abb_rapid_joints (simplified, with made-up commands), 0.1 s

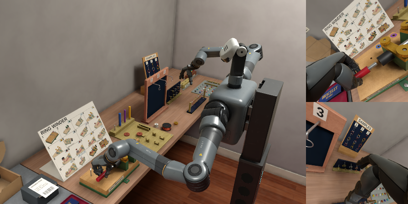R joints 72 117 -85 104 -97 46 -136, 501 -500 216, 1 1 -100, 86 -50 1, 96, tips 17 -11 122, 29 104 124, 6 105 125, -13 40 67. L joints -23 68 12 115 59 -52 15, 476 485 95, 0 -1 -100, -100 1 0, 14, tips 16 -30 123, 25 -61 125, 6 -61 125, -14 -43 56. Torso joints 657. Base. Camera -242 1338 1069, 42 -78 -47, -87 -50 4
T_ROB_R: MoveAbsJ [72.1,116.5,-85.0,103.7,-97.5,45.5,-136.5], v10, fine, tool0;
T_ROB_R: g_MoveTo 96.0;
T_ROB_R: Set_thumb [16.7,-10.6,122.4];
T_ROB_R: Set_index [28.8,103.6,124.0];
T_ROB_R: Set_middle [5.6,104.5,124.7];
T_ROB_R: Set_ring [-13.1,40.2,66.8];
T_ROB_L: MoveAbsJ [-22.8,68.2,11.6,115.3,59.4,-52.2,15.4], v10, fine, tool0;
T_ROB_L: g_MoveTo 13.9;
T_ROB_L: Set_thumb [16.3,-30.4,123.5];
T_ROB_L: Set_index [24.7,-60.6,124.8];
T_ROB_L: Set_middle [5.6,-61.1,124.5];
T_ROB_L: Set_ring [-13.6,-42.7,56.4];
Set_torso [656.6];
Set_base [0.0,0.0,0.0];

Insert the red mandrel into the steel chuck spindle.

T_ROB_R: g_MoveTo 95.7;
T_ROB_R: Set_thumb [16.9,-10.5,122.4];
T_ROB_R: Set_index [28.9,103.6,124.0];
T_ROB_R: Set_middle [5.6,104.5,125.0];
T_ROB_R: Set_ring [-13.2,40.5,66.0];
T_ROB_L: MoveAbsJ [-22.8,68.2,11.7,115.4,59.4,-52.2,15.5], v10, fine, tool0;
T_ROB_L: g_MoveTo 0.6;
T_ROB_L: Set_thumb [20.3,-58.4,112.5];
T_ROB_L: Set_index [23.8,-46.1,119.8];
T_ROB_L: Set_middle [5.6,-50.0,120.1];
T_ROB_L: Set_ring [-13.5,-43.0,56.5];
